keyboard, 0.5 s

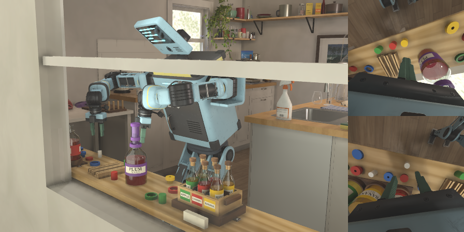R -429 458 1995, 3 99 9, 93 0 -36, 48. L -153 429 1722, -11 99 -3, 24 0 -97, 0. Base. Camera 599, 0 18 98, 100 0 0

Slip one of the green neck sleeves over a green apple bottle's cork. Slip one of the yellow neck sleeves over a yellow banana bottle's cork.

B -1 -70 0.1
